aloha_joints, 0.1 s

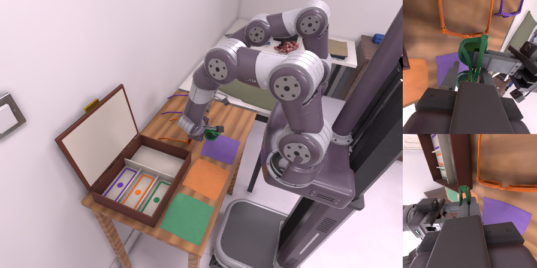R joints 3 22 79 53 66 54 -64, 424 -41 112, 1 75 -67, 11 -66 -74, 6. L joints -12 26 58 81 85 40 -67, 390 -30 106, 0 -66 -76, 0 -76 66, 49. Torso joints 741. Base. Camera 160 667 813, 23 -67 -70, -93 -37 5
[-0.216, 0.452, 1.019, 1.405, 1.483, 0.697, -1.171, 0.53, 0.052, 0.381, 1.376, 0.920, 1.158, 0.951, -1.110, 0.07, 0.741, 0.000, 0.000, 0.000]

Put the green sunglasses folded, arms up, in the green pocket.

[-0.221, 0.456, 1.021, 1.402, 1.487, 0.695, -1.171, 0.48, 0.052, 0.380, 1.376, 0.920, 1.158, 0.951, -1.110, 0.05, 0.741, 0.000, 0.000, 0.000]
